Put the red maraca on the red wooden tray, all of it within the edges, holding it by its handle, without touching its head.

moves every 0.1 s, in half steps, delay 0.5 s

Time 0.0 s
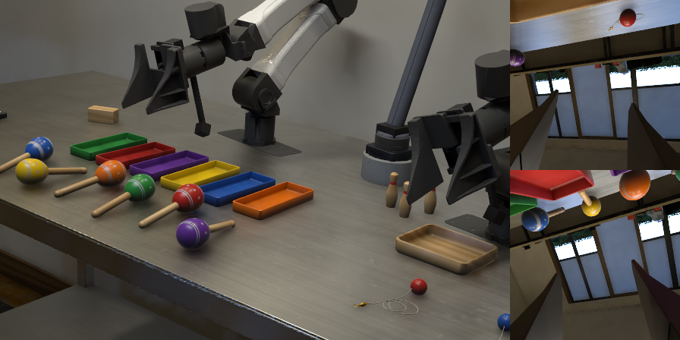C518 R452591622426521436564490424075 L565593522426531441552471420075

hold
R504500486502500496500
R510500467504498491500
R519498445507496485500
R528496429508494482500
R535498419513492477500
R536502415517490473493
R535504417521490474500
R535506424522492475494
R534510425526492477500
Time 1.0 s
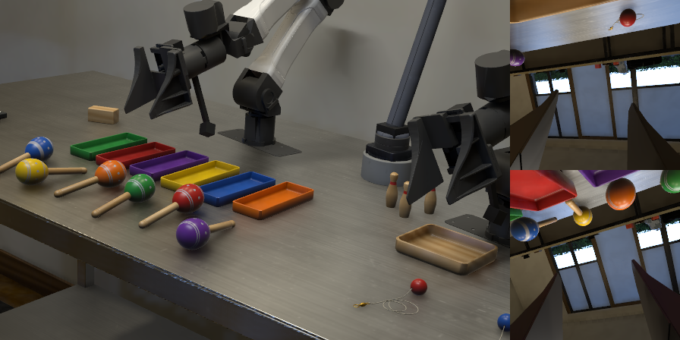C518 R456591613431529434565487425075 L565593522426531441552471420075

R533510427528492478494
R534510425530492478500
R536508426531492481493
R536510422531492485500
R536514420532490488494
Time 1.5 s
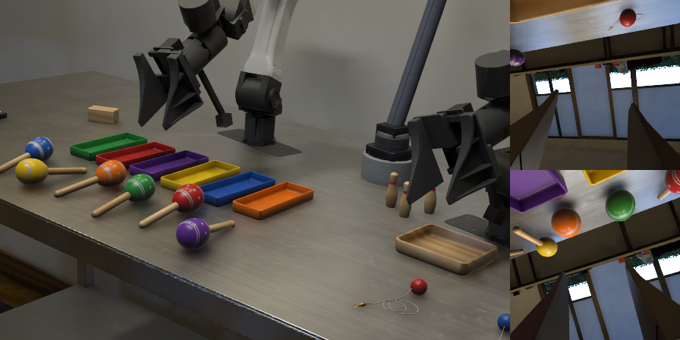C518 R464592594444551435569485429062 L565593522426531441552471420075

R534520421533492491500
R529526423532494493500
R523532431527494495500
R516536446519496498500
R509534460
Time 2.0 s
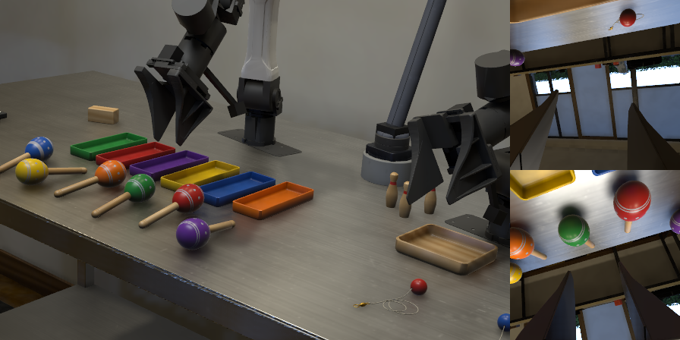C518 R473593575459573445573490432043 L565593522426531441552471420075

R503528469
R500520480502500501500
R500512491
hold
hold
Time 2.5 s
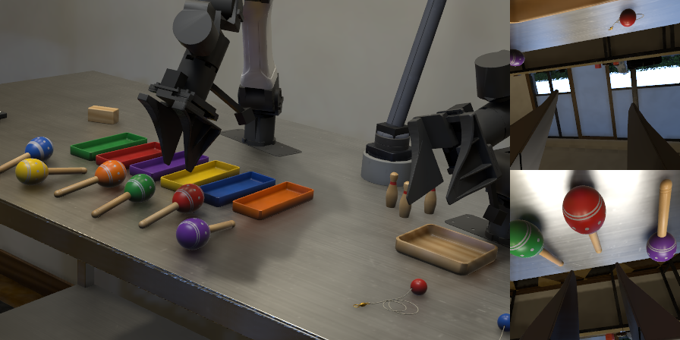C518 R478599558466584457577499436043 L565593522426531441552471420075

R492528494503500499500
R481550494503498497500
R478564490503496497500
R476568491503498497500
R479564493
R485556495
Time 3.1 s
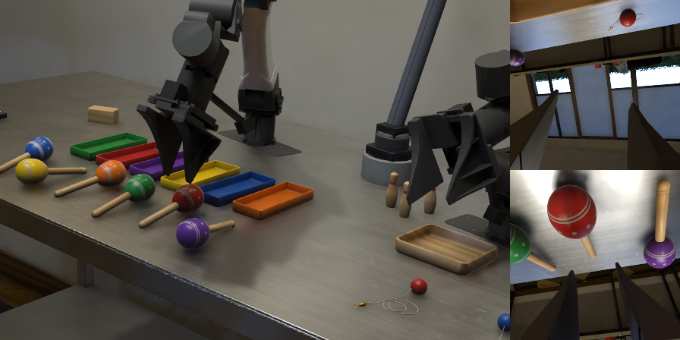C518 R479601555466584458577499436043 L565593522426531441552471420075

R491544496
R495536498
R497528501
hold
hold
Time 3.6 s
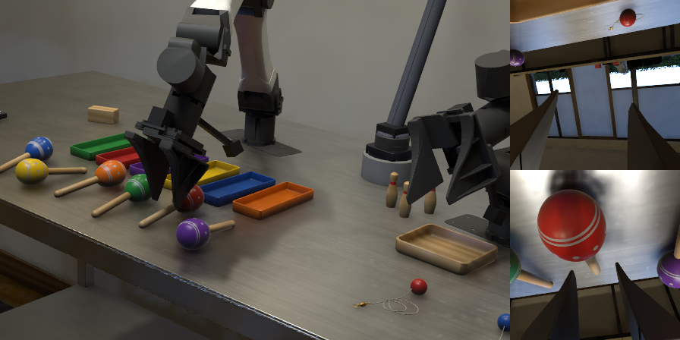C518 R474612552467585458577499437043 L565593522425531441552471420075

R501518503503498499460
R501518503503498497460
R499516502502498496460
hold
R501516503503498499500
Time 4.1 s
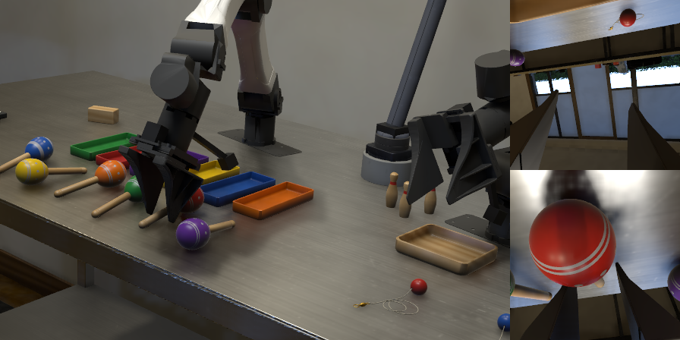C518 R472616551467585459577499437043 L565593522426531441552471420075

R501516503
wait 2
R498478504500498500500
R497442507498500499500
R494424528
R487416549498500499500
R476418566495500502500
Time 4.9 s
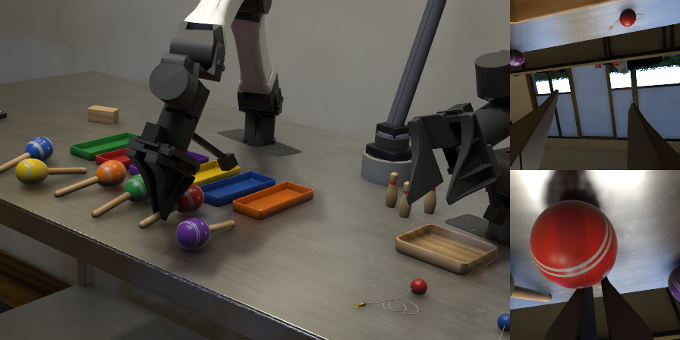C518 R473617551468585459577499437010 L565593522426531441552471420075

R471430583
R469456598496500500500
R468476604498500499500
R469486607500500500500
R469486602
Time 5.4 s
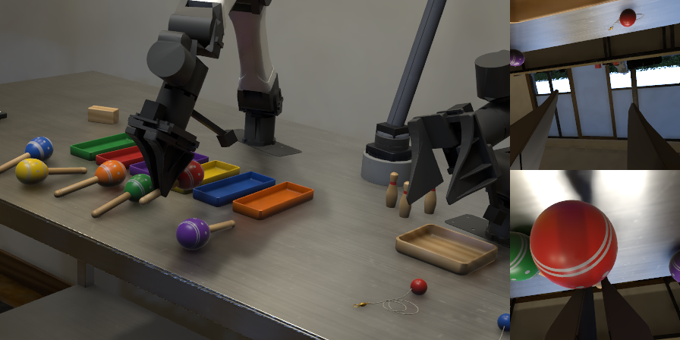C518 R471607558468586461577500436010 L565593522426531441552471420075

R468486600497500501500
R468488600
R468494600497500503500
R470498599
R473506593497500501500
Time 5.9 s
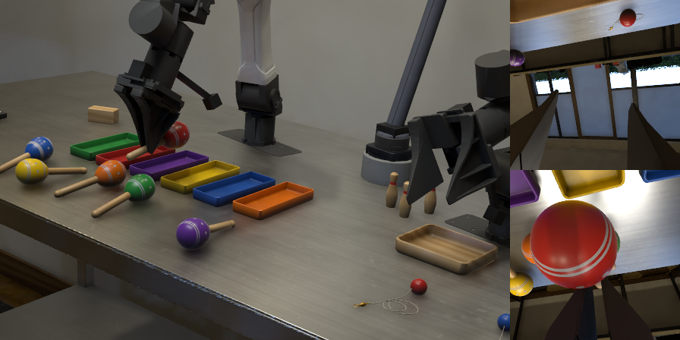C518 R462599583467586461576500435010 L565593522426531441552471420075

R475512583
R480518568
R483524552
R489530534497498501500
R494532517500498500500
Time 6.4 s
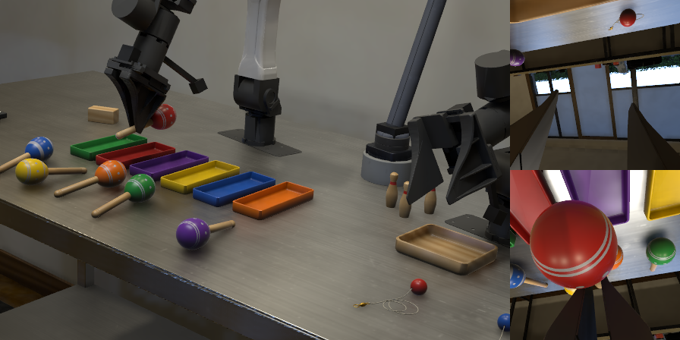C518 R454599608465586462575501434010 L565593522426531441552471420075

R497520507
R497510501498498499500
R500508500
hold
R500510500
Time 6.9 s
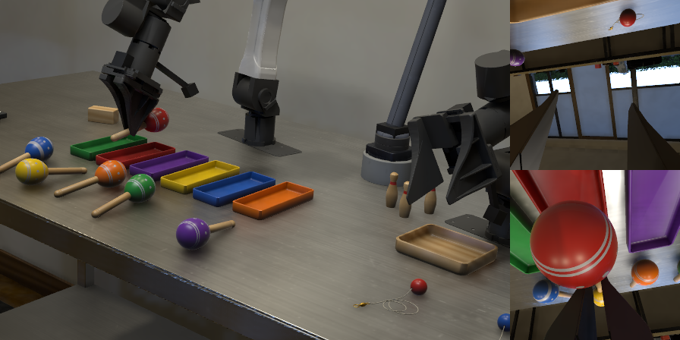C518 R450605623466586463575501433010 L565593522426531441552471420075

R499522502
R498534504
R498542504
R497542501
R498538499
R501532498
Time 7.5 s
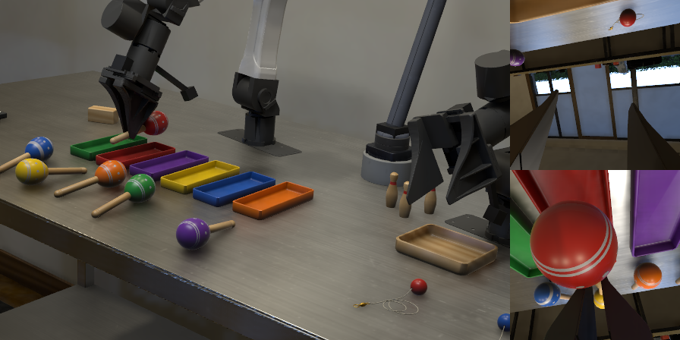C518 R449606623466586462575501433010 L565593522426531441552471420075

R503526499
R503520499
hold
hold
R500500500500500500500
